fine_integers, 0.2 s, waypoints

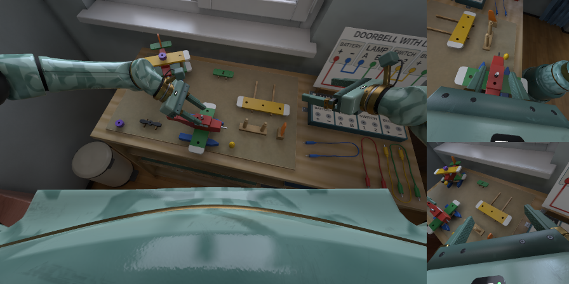R 454 -322 1020, 71 41 -57, 50 -86 0, 110. L 427 45 932, -17 -74 -65, -97 23 -1, 50. Base. Camera 104 0 1419, 41 0 -91, 0 -100 0
45374,-32199,102014,-24967,-6690,-13070,11000,42744,4482,93183,14698,-18653,6883,4958,0,0,0

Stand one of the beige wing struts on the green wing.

45351,-32196,102043,-24971,-6690,-13069,11000,42745,4682,97783,14703,-18597,6843,4958,-1,-1,11
